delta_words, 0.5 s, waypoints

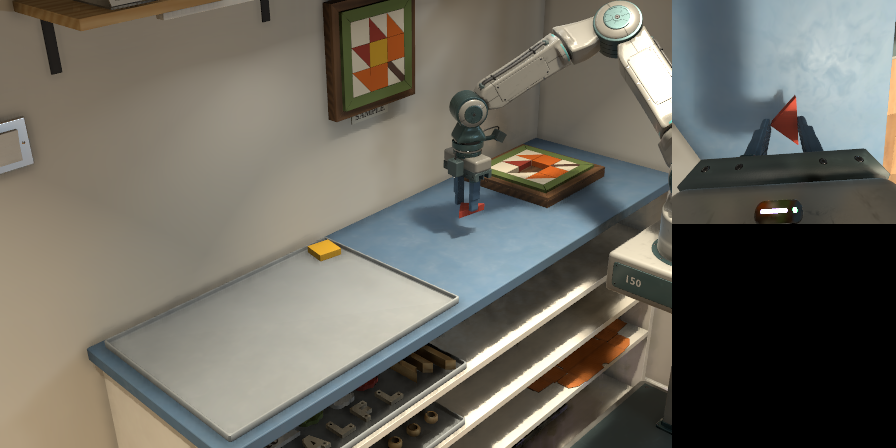R 261 837 1777, 0 100 -1, 55 0 -84, 38. Base. Camera 918, -2 44 90, 100 5 0

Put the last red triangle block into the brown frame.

R right 102 away 155 cw 23 close 3 B500500500
